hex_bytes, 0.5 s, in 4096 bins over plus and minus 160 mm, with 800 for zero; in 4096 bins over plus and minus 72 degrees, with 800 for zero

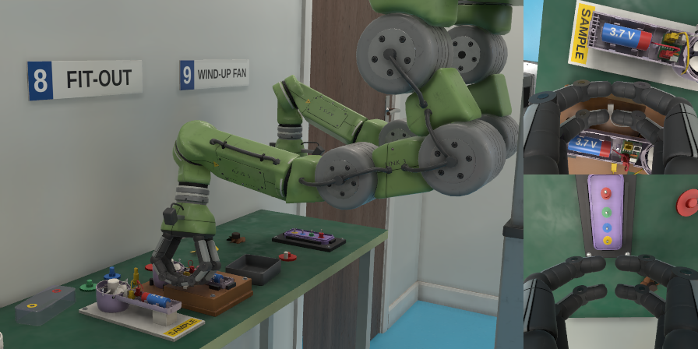R 71 353 1539, 0 100 0, -51 0 -86, 9, tips 18 -12 130, 18 13 130, -18 12 130, -18 -12 131. L -133 414 1090, -8 96 -27, -93 2 35, 0, tips 18 7 130, 18 -6 130, -18 -9 131, -18 9 131. Base. Camera 1255, 0 19 98, 100 -2 0

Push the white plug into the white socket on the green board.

800800800800800800ED58008008008008008008008008008008008007F58258217B48018A3FFF800800800800800800800800800800800800800800800
